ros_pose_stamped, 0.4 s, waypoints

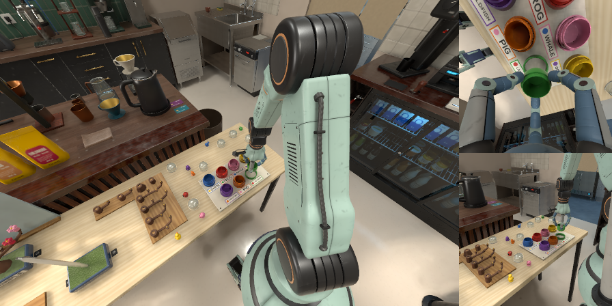R 348 -167 100, -1 -1 -100, 65 -76 0, 47, tips 0 -30 146, 28 16 146, -28 16 146. Base. Camera 35 169 754, 52 -34 -78, -54 -84 0
pose: {position: {x: 0.3481, y: -0.1669, z: 0.1003}, orientation: {x: 0.938, y: 0.348, z: -0.003, w: 0.002}}
gripper: {position: 0.0472}
thumb: {thumb_x: 0.0000, thumb_y: -0.0302, thumb_z: 0.1460}
index: {index_x: 0.0281, index_y: 0.0158, index_z: 0.1463}
middle: {middle_x: -0.0281, middle_y: 0.0162, middle_z: 0.1461}
base: {forward: 0.0000, left: 0.0000, turn_left: 0.000}

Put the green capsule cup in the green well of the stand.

pose: {position: {x: 0.3470, y: -0.1655, z: 0.0604}, orientation: {x: 0.937, y: 0.348, z: 0.001, w: 0.003}}
gripper: {position: 0.0338}
thumb: {thumb_x: 0.0000, thumb_y: -0.0206, thumb_z: 0.1428}
index: {index_x: 0.0151, index_y: 0.0089, index_z: 0.1418}
middle: {middle_x: -0.0158, middle_y: 0.0085, middle_z: 0.1421}
base: {forward: -0.0003, left: 0.0002, turn_left: 0.000}
